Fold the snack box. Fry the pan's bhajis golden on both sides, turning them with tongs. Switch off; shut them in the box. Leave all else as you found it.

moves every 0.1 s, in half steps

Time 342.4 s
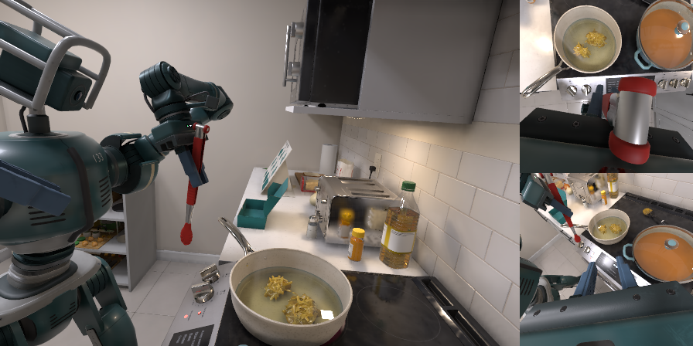C514 R450529313554561558573500432036e355528265 L473542379540591486467500406013e466501459

hold
hold
hold
hold
hold
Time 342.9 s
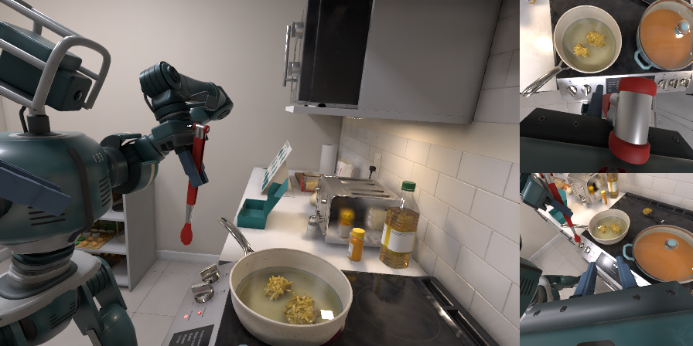C514 R450529313554561558573500432036e355528265 L473542379540591486467500406013e466501459

hold
hold
hold
hold
hold
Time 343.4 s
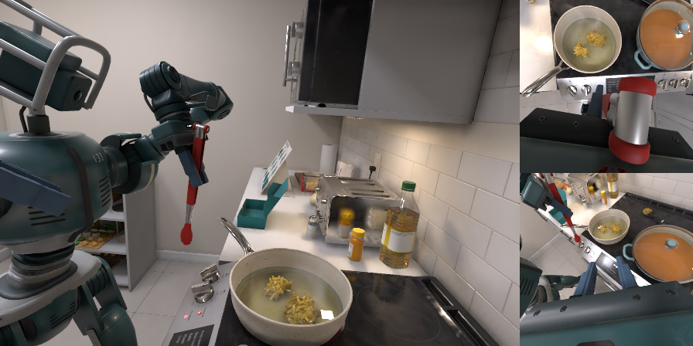C514 R450529313554561558573500432036e355528265 L473542379540591486467500406013e466501459

hold
hold
hold
hold
hold
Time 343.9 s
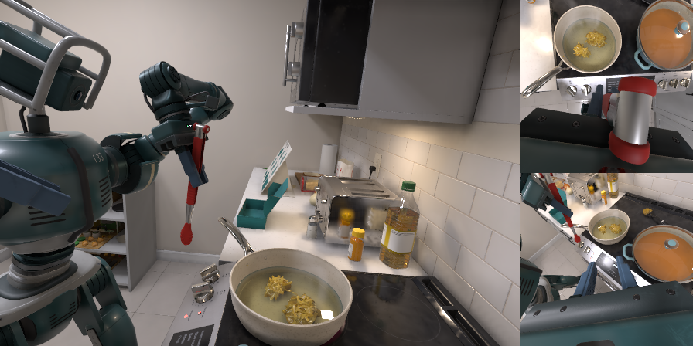C514 R450529313554561558573500432036e355528265 L473542379540591486467500406013e466501459

hold
hold
hold
hold
hold
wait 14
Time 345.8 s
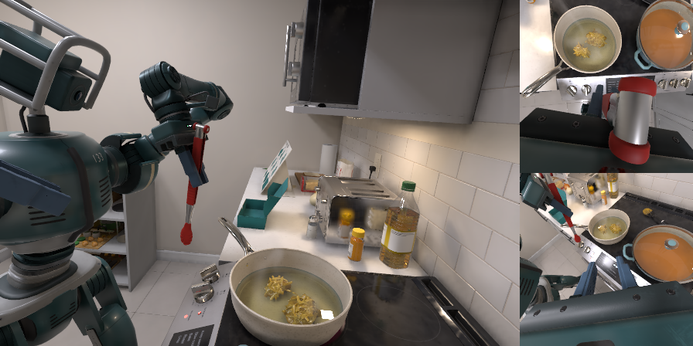C514 R450529313554561558573500432036e355528265 L473542379540591486467500406013e466501459

hold
hold
hold
hold
hold
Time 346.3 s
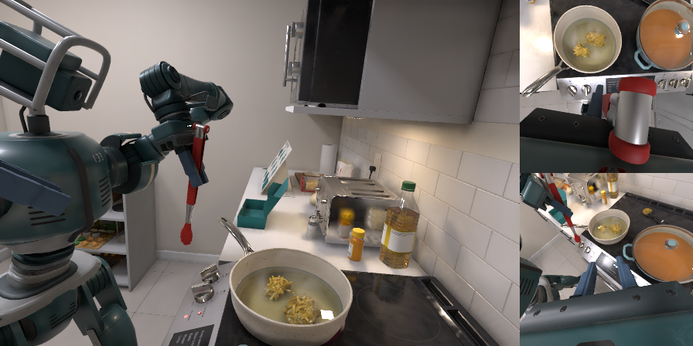C514 R450529313554561558573500432036e355528265 L473542379540591486467500406013e466501459

hold
hold
hold
hold
hold
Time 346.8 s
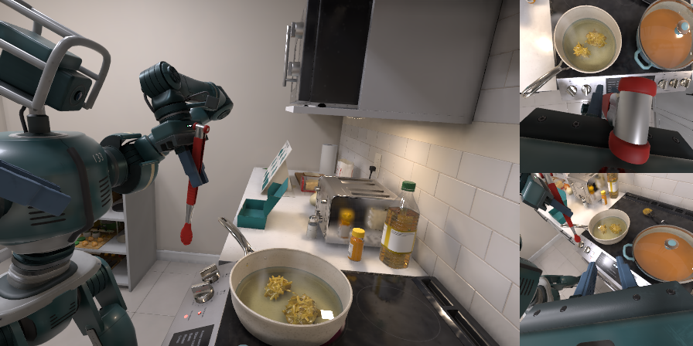C514 R450529313554561558573500432036e355528265 L473542379540591486467500406013e466501459

hold
hold
hold
hold
hold
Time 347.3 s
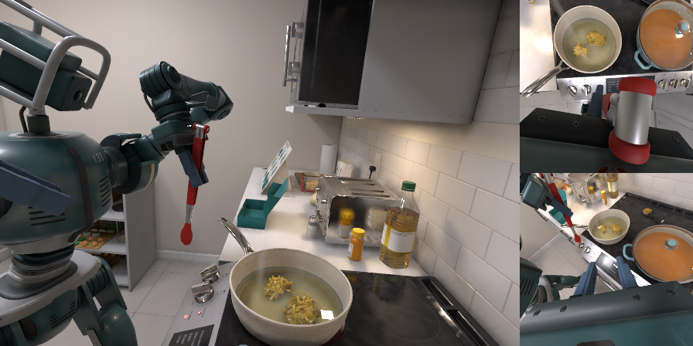C514 R450529313554561558573500432036e355528265 L473542379540591486467500406013e466501459

hold
hold
hold
hold
hold
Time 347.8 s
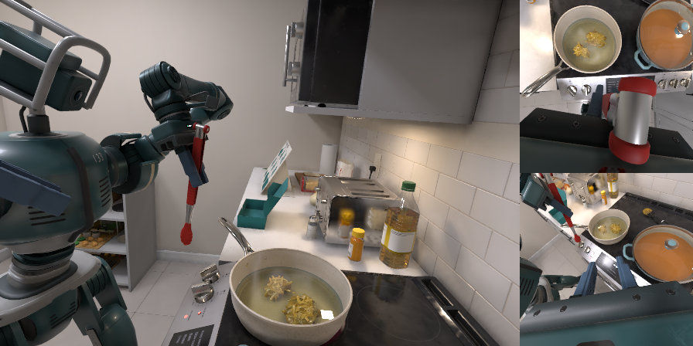C514 R450529313554561558573500432036e355528265 L473542379540591486467500406013e466501459

hold
hold
hold
hold
hold
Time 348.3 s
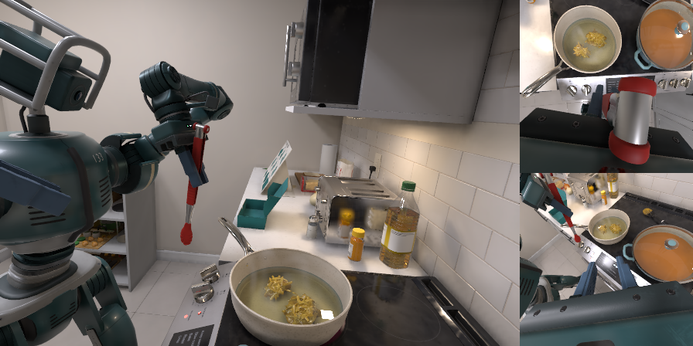C514 R450529313554561558573500432036e355528265 L473542379540591486467500406013e466501459

hold
hold
hold
hold
hold
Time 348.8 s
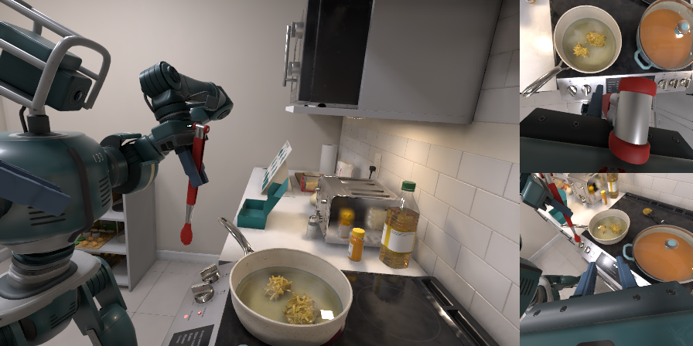C514 R450529313554561558573500432036e355528265 L473542379540591486467500406013e466501459

hold
hold
hold
hold
hold
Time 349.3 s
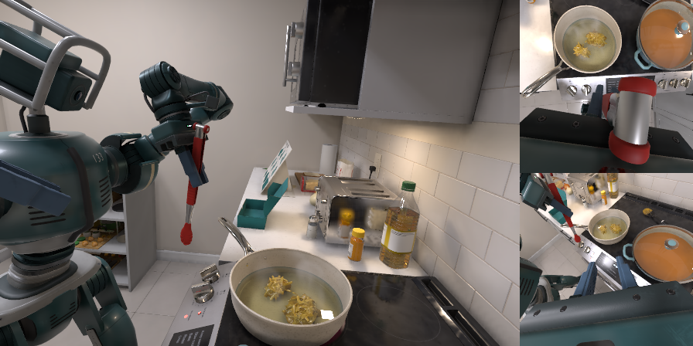C514 R450529313554561558573500432036e355528265 L473542379540591486467500406013e466501459

hold
hold
hold
hold
hold
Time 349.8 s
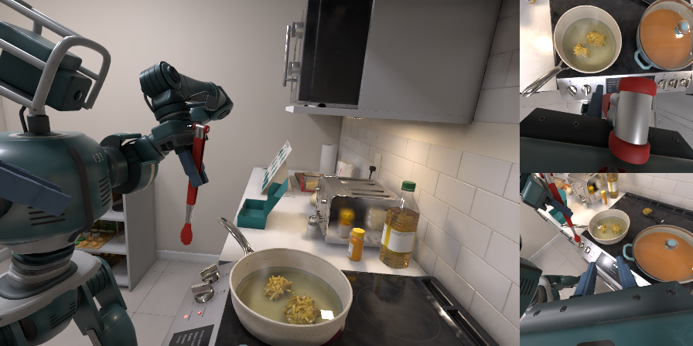C514 R450529313554561558573500432036e355528265 L473542379540591486467500406013e466501459

hold
hold
hold
hold
hold
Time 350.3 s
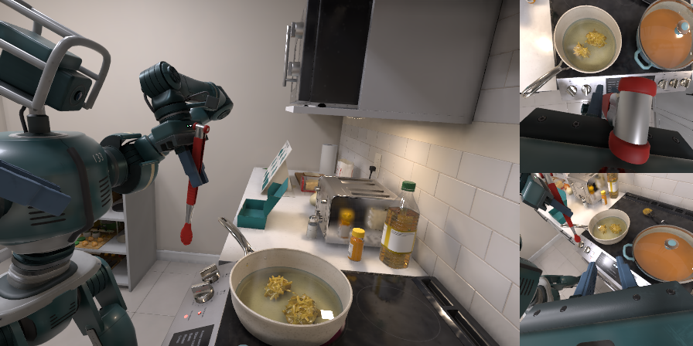C514 R450529313554561558573500432036e355528265 L473542379540591486467500406013e466501459

hold
hold
hold
hold
hold
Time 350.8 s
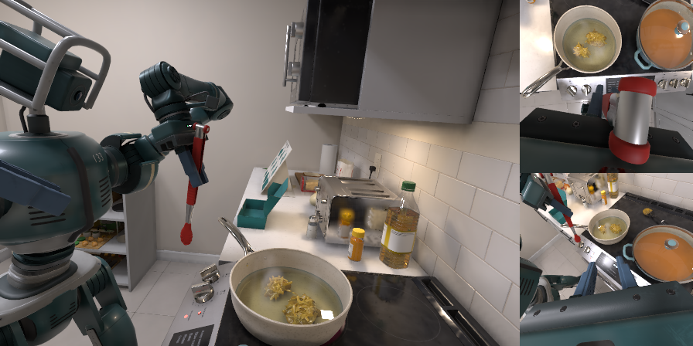C514 R450529313554561558573500432036e355528265 L473542379540591486467500406013e466501459

hold
hold
hold
hold
hold
